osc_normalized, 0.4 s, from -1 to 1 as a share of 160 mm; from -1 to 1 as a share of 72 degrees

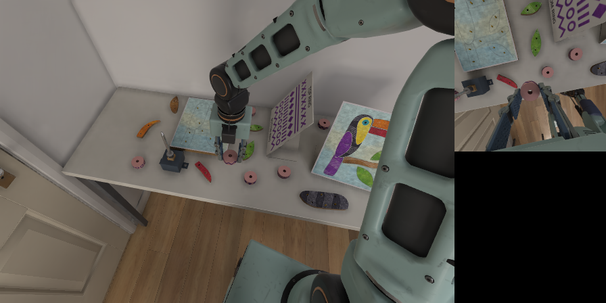R 311 310 155, 0 0 -100, 30 -95 0, 44. Base. Camera -16 165 721, 49 23 -84, 43 -90 0

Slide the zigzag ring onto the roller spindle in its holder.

[-0.031, 0.484, 0.266, 0.000, 0.000, 0.000, 0.43, 0.000, 0.000, 0.000]
